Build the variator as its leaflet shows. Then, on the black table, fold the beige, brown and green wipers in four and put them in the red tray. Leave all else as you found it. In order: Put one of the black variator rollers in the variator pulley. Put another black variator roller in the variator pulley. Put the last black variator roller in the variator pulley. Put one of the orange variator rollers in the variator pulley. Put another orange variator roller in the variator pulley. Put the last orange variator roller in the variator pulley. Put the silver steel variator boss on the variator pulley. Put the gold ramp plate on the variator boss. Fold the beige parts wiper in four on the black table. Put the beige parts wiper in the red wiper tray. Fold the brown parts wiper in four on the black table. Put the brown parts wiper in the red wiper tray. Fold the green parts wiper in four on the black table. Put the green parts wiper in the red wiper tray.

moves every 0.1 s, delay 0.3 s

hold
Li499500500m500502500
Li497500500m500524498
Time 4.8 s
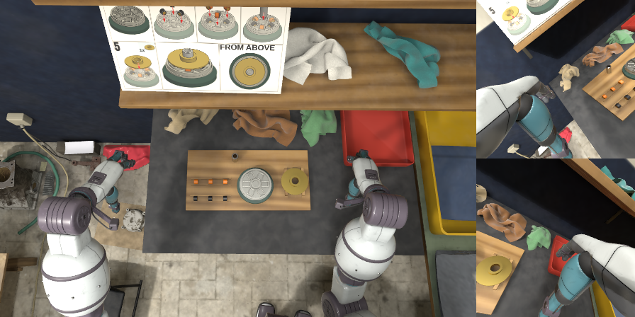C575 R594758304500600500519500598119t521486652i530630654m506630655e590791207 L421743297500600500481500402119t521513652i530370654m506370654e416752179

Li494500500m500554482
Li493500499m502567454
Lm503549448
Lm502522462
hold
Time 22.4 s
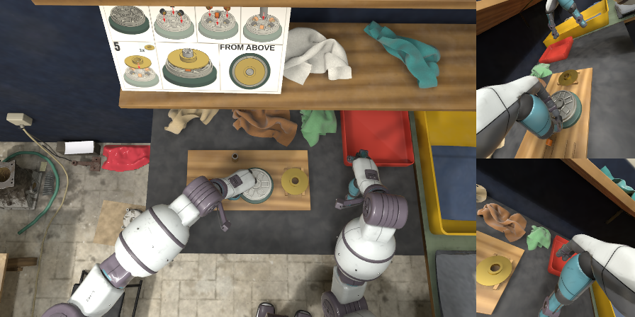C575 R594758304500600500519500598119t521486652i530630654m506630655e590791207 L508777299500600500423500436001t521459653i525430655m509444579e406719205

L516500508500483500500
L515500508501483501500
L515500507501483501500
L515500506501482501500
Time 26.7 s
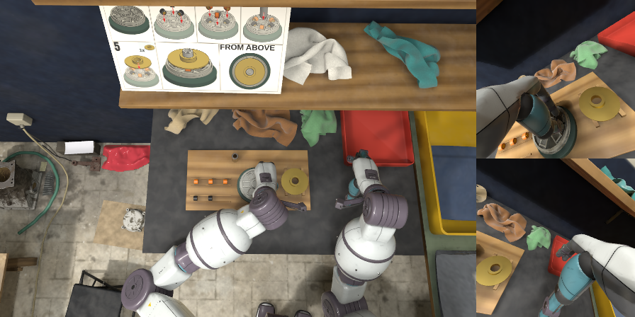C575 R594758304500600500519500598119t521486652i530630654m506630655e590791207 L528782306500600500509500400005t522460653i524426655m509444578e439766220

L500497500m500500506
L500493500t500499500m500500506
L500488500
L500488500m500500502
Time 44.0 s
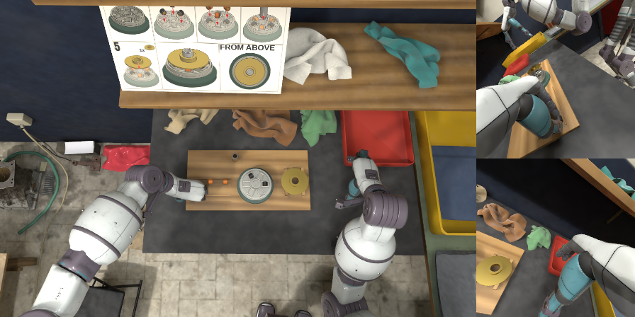C575 R594758304500600500519500598119t521486652i530630654m506630655e590791206 L468791295500600500400500499002t521460653i524429655m508446593e401695204

Lm500500496
Lm500500496
Lm500500496
hold
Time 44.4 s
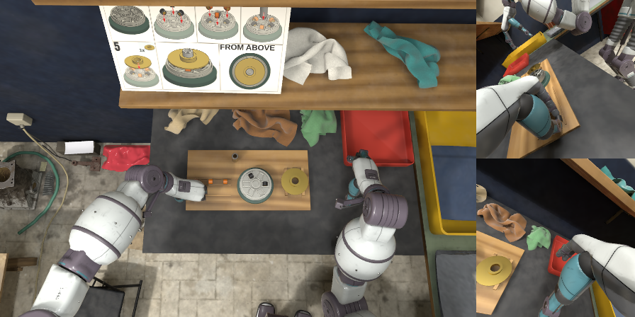C575 R594758304500600500519500598119t521486652i530630654m506630655e590791206 L468791295500600500400500499001t521458652i524429655m508445588e401695204

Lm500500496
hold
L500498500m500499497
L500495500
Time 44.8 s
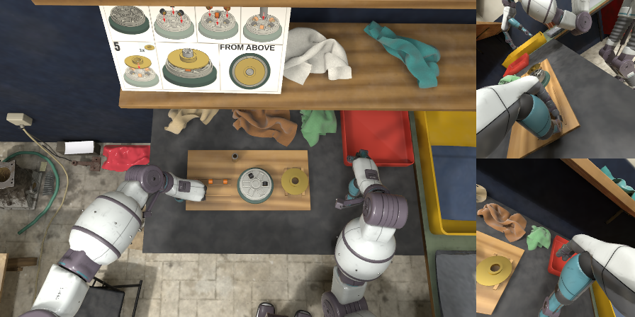C575 R594758304500600500519500598119t521486652i530630654m506630655e590791206 L468791295500600500400500499001t521458652i524429655m508445583e401695204

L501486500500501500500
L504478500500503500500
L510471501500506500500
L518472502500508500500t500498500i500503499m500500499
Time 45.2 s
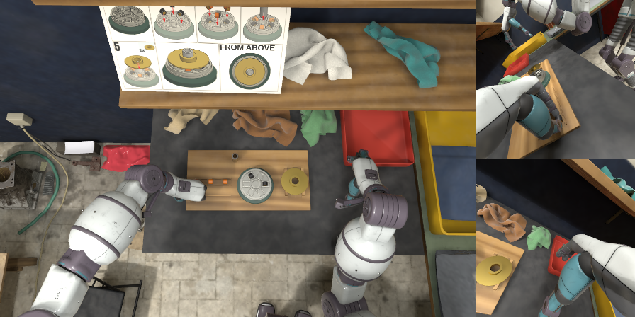C575 R593758304500600500519500598119t521486652i530630654m506630655e590791206 L468790295500600500400500499001t521458652i524429655m509444580e401694204

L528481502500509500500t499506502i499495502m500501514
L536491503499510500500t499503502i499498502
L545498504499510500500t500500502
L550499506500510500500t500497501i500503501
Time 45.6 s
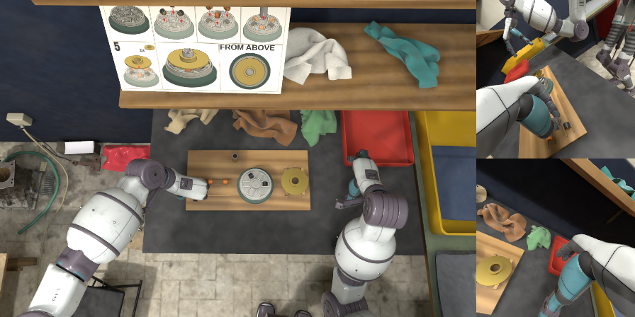C575 R594758304500600500519500598119t521486652i530630654m506630655e590791206 L472780295500600500400500507000t522453651i525435653m509444579e401694204

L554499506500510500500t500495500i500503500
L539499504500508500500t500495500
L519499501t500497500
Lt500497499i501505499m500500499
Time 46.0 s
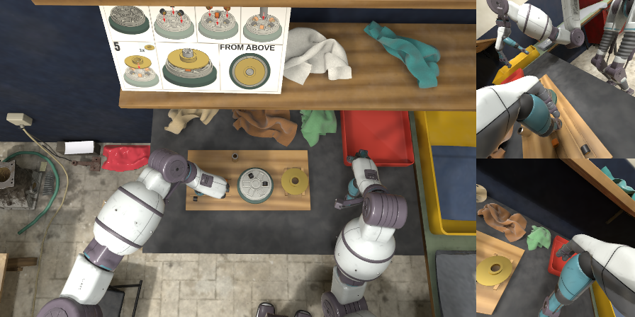C575 R593758304500600500519500598119t521486652i530630654m506630655e590791206 L488777296500600500402500520000t522454653i525433655m508445593e407719210

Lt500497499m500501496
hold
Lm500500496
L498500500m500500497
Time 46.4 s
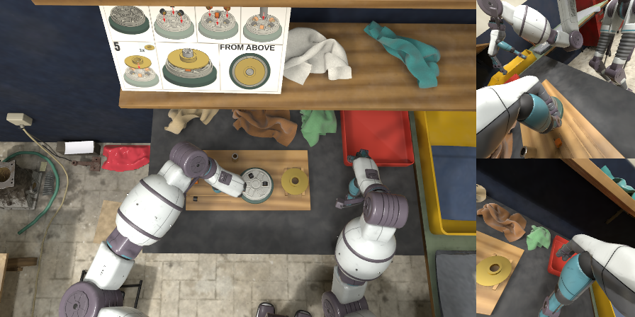C575 R594758304500600500519500598119t521486652i530630654m506630655e590791207 L498777297500600500404500527000t521451654i525434655m508445593e413729216

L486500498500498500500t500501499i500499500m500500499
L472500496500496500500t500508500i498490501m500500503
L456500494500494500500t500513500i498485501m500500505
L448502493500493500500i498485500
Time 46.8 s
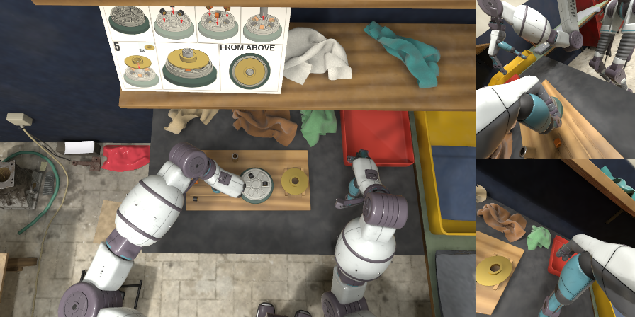C575 R594758304500600500519500598119t521486652i530630654m506630655e590791206 L498777297500600500404500527000t521452653i525435655m509446588e413729216

L448502494500492500500i499491499
L456502495500492500500
L469502496500492500500
L480504498500492500500
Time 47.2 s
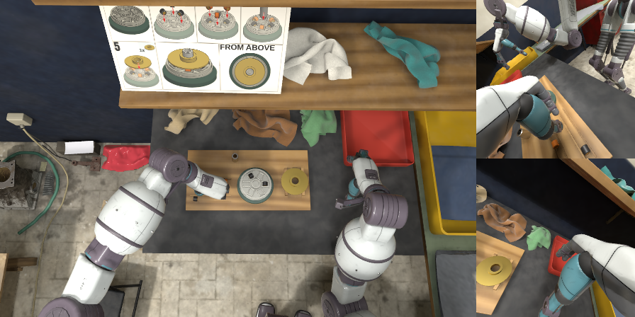C575 R593758304500600500519500598119t521486652i530630654m506630655e590791206 L483777295500600500402500520008t521462653i523422656m509446592e405715207

L490509499500494500500
L495515500500496500500
L499518500500497500500
L499516500
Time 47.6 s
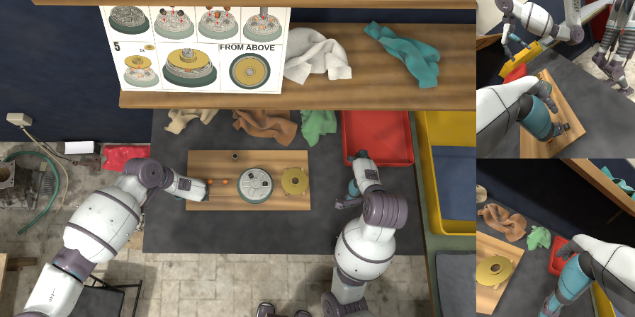C575 R593758304500600500519500598119t521486652i530630654m506630655e590791206 L469778293500600500400500509012t521465653i523419655m509446593e401685205

L500511500
L501506500
L501502500
hold
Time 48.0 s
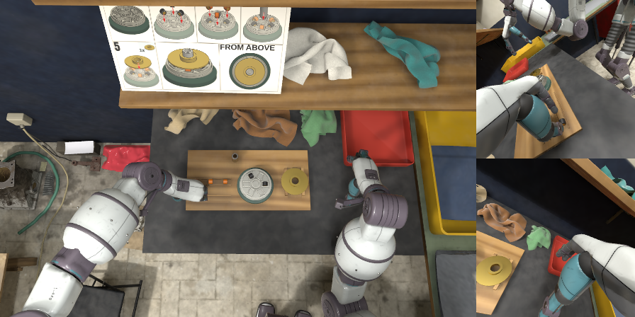C575 R593758304500600500519500598119t521486652i530630654m506630655e590791206 L468784294500600500400500504012t521465653i523419655m509446593e401687205

L500500500500499500500
hold
L500500500
hold
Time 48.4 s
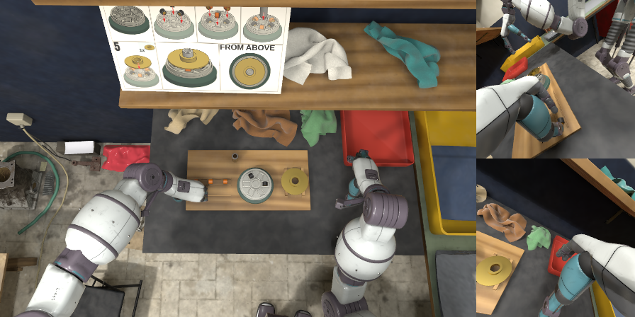C575 R594758304500600500519500598119t521486652i530630654m506630655e590791206 L468786293500600500400500504012t521465653i523419655m509446593e401690204

L500501500
L500503500
L500506500
L500509500
L500510500
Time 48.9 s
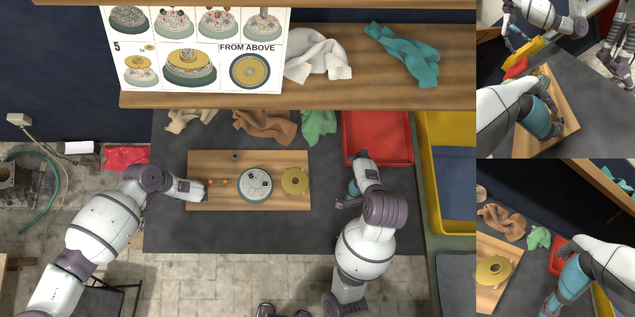C575 R594758304500600500519500598119t521486652i530630654m506630655e590791206 L468786293500600500400500503012t521465653i523419655m509446593e401690204

L500509500
L500506500
L500504500
hold
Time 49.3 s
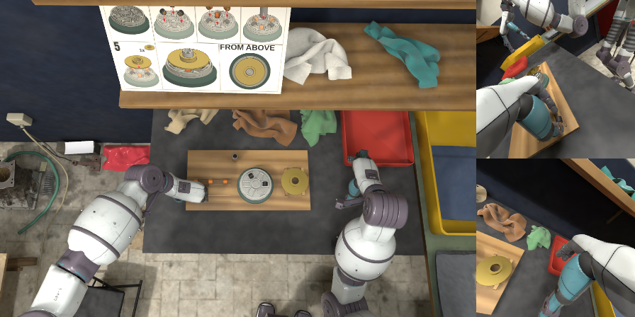C575 R594758304500600500519500598119t521486652i530630654m506630655e590791206 L468789293500600500400500503012t521465653i523419655m509446593e401694203

hold
Lt500498500i500501500
Lt500495500i501505500
Lt500494500
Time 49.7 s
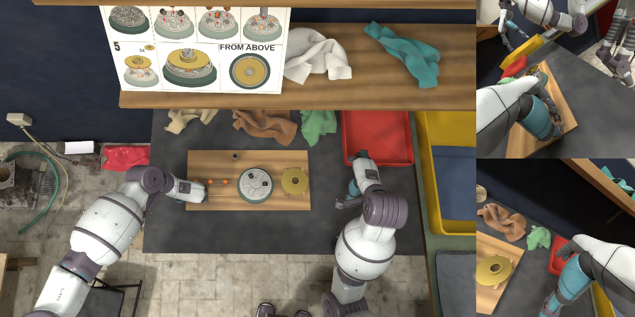C575 R594758304500600500519500598119t521486652i530630654m506630655e590791206 L468791293500600500400500503012t521465653i523419655m509446593e401697203

Lt500495500i501505500
Lt500495500i500505500
Lt500496500i500505500
Lt499496500i500505500
Lt500498499i500503499
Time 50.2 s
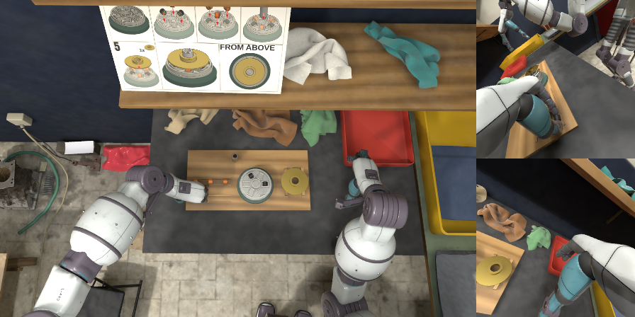C575 R594758304500600500519500598119t521486652i530630654m506630655e590791206 L468791294500600500400500503004t522460653i524424655m509446593e401697203

Lt501494498i501506498m500500498
Lt501491497i501509497m500501496
hold
Lt501490497i502509497m500500496
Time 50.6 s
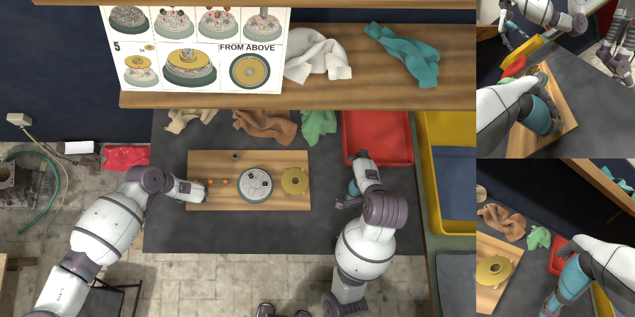C575 R594758304500600500519500598119t521486652i530630654m506630655e590791206 L468791293500600500400500503001t521458654i524427656m509446593e401697203

Lm500500496
Lm500500496
Li501509497m500500496
hold
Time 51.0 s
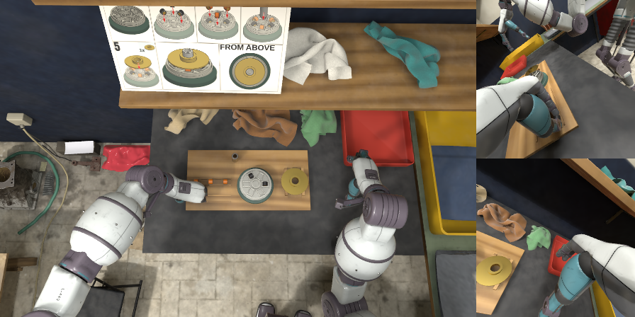C575 R594758304500600500519500598119t521486652i530630654m506630655e590791206 L468791293500600500400500503000t521457653i524427655m509446589e401697203

Lm500500496
hold
Lm500500497
L500499500m500499498
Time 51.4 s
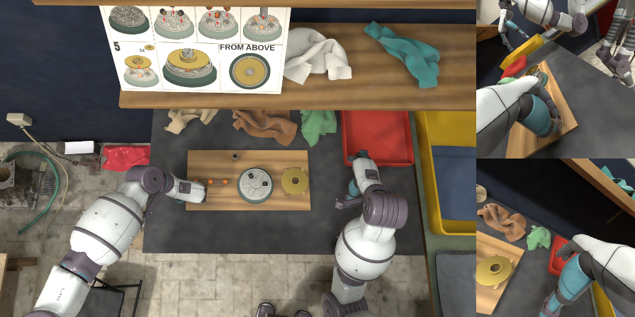C575 R594758304500600500519500598119t521486652i530630654m506630655e590791206 L468791294500600500400500503000t521456653i524427655m509446584e401697203

L500495500
L500488500500501500500
L502479500500502500500m500499499
L509468501500505500500
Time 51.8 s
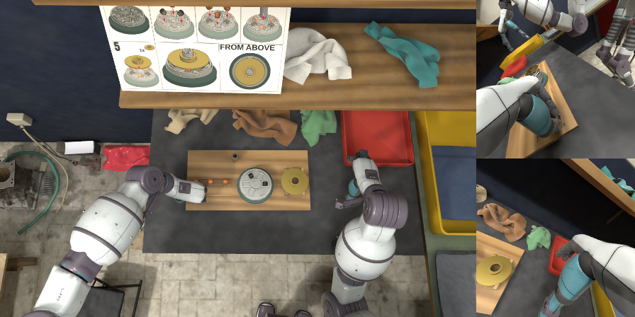C575 R594758304500600500519500598119t521486652i530630654m506630655e590791206 L468791293500600500400500503000t521456653i524427655m509446580e401697203

L516465502500507500500
L523477502499508500500e503547499
L526491502499508500500e508564504
L535499504499509500500e515569513
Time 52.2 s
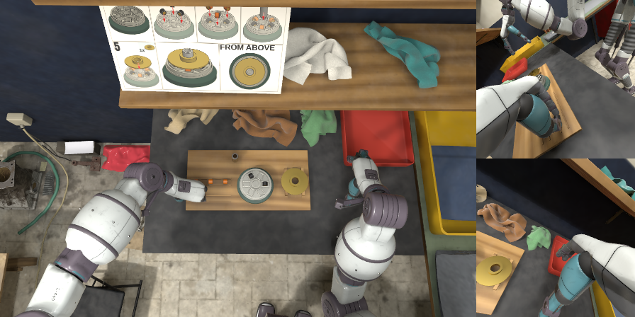C575 R593758304500600500519500598119t521486652i530630654m506630655e590791206 L469783294500600500400500506000t521456653i524427655m509444579e401690204

L544499506500510500500e520563521
L553498507500510500500e526559529
L556499506500510500500
L555499506500510500500
